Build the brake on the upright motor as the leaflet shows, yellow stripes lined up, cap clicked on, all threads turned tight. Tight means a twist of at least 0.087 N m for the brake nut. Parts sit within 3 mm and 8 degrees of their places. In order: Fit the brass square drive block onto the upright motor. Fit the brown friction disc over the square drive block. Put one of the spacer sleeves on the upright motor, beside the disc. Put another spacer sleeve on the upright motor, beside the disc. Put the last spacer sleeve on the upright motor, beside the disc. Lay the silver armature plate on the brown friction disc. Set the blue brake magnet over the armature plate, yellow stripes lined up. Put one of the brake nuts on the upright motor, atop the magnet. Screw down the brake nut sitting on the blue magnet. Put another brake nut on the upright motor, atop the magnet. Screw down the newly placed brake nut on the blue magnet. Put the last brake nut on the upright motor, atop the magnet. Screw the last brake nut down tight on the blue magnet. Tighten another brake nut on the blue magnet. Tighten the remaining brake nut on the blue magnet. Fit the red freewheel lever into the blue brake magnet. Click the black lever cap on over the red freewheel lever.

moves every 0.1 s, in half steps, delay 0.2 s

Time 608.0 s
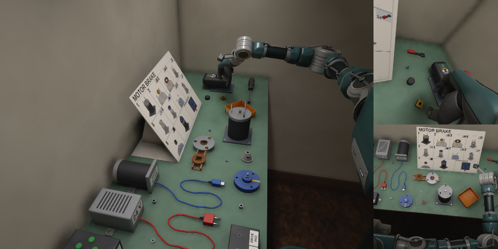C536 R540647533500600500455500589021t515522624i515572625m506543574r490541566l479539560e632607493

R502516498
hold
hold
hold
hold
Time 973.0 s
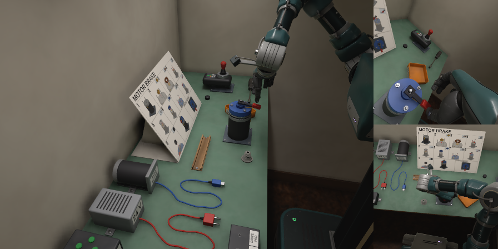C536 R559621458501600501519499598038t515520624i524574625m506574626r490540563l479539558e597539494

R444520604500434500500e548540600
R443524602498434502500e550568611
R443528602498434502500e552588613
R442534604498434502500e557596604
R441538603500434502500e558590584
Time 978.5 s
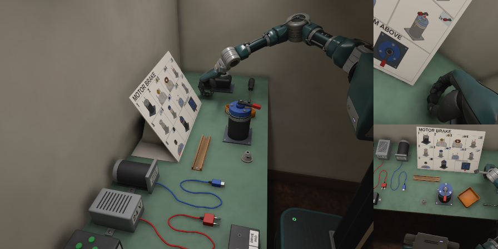C536 R519660537500600499408500539018t515530624i523563625m506562625r490541558l479540553e620587542

R529416427500488500500r500502499l500501499
R533420414500472498500t501516495i499491497m500491497
R536428405500456498500t501518494i499490497m500490496r500501500
R537434399500444500500t501520493i499489496m500489495e521484503
R538444397500438500500e516484501
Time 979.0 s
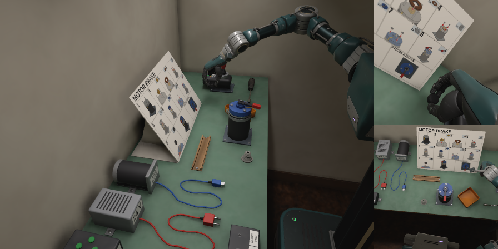C536 R524640522500600499405500531017t515530624i523563625m506562625r490543556l478542551e625579542

R540450392500436498500e508484499
R541456390500434498500i498491497
R541460388500434500500
R540468392498436500500
R537474399498440498500
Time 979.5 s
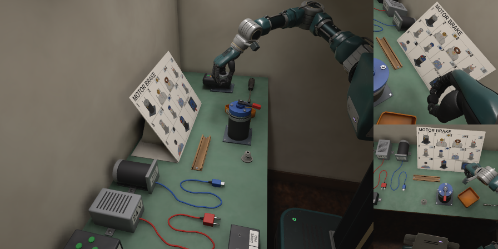C536 R534625495501600500403501477017t514530624i524562625m506562625r490543556l478542551e628575542

R532482410498446498500e472494488
R528490419498452500500e470494487
R525498431498460500500
R523504442500468500500
R516514459500476500500
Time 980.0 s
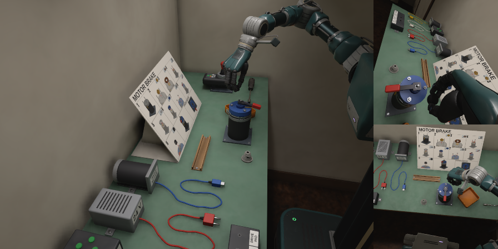C536 R542619471500600500427500432017t514530624i524562625m506562625r490543556l478542551e622573539

R510520474500484500500
R504514487498492498500t503521494i498490497m500490496
R503504495
R502500498
hold
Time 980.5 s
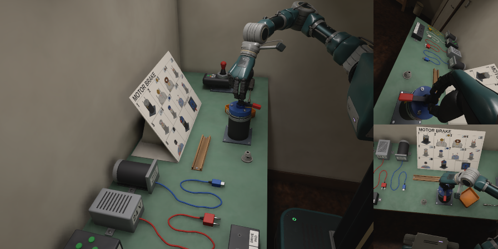C536 R546622461501600500442500419017t514530624i524562625m506562625r490543556l478542551e617575538

Rt501516495i498492497m500491497
R497500494t501514496m500492497
R495502493
R495502495i499493498
hold
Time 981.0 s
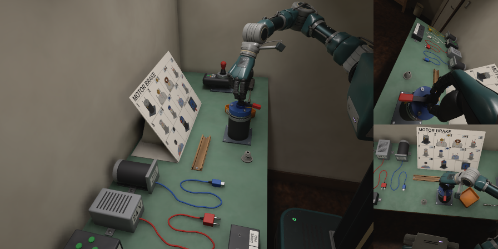C536 R545622461501600500442500419018t515530624i523563625m507562626r490543556l478542551e616575538

R502502498500498502500
R502504498
R502506498
R501506496
R501506496
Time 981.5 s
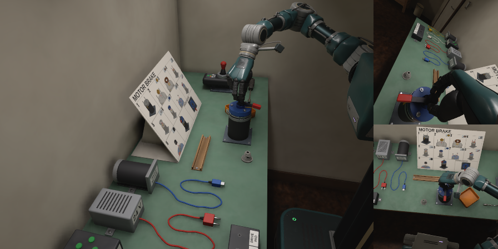C536 R545623461500600500443500418018t515529624i524563625m507562626r490543556l478542551e616576537

R502504498
R502502498
hold
hold
R502504498t501517494i499492497m499491496
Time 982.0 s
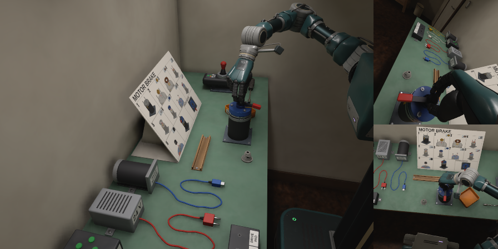C536 R544625461500600500443500418018t515529624i524563625m507562626r490543556l478542551e616576537

R502506498i499491497
R502508498
R502510498t501517495
R502510498
R502510498
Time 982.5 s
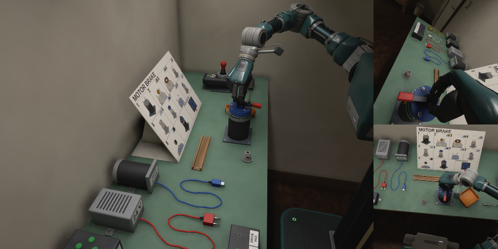C536 R544626461500600500443500418017t515530624i524562625m506562625r490543556l478542551e615577538

R502512498t501520494i498491497m500490496
R502514498t502523493i498490497m500489496
R502518498t502525491i498489496m499488495
R504518497e500500500
R504518499i498490497m499489496
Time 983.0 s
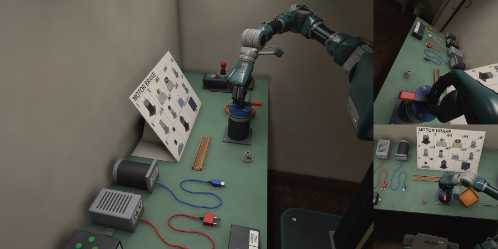C536 R544627461499600499442499418017t515529624i524562625m506561624r490543556l478542551e615577538

R502516500
R502508500
R502502500
R502502498
R502502498
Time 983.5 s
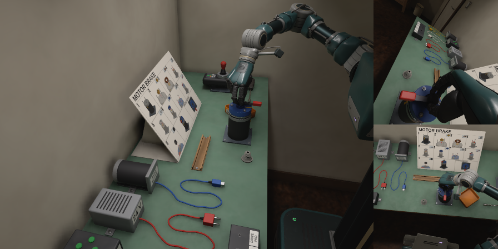C536 R544627461499600499443499418017t515530624i524562625m506561624r490543556l478542551e615577538

hold
hold
R502500498
R502498498
R502496498i498488496m500487494
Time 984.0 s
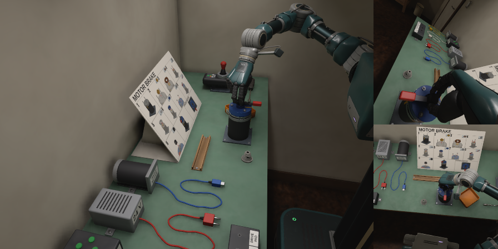C536 R544627461500600499443499418017t515530624i524562625m506561625r490543556l478542551e615576538

Rt502521493i498490497m500489495
R502496498t502517495i499492497m500491496
Rt502520494i498491497m500490496
Rt502521493i498490496m500489495
Rt502524492i498489497m500488495
Rt502519494i499491497m500490496
Rt500506499i500497500m500497499
Rt500499500i500501500m499500500
Rt500499500m499501500
Rt500498500i499502500m500502500
